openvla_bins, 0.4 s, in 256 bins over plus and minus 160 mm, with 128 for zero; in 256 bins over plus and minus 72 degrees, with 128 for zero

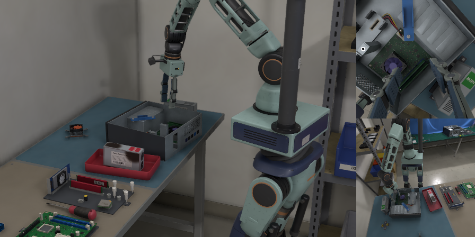R -41 -74 2256, -10 91 41, -45 -40 79, 60. Base. Camera 945, 0 -92 -38

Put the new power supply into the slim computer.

155 107 198 122 185 146 111 128 128 128
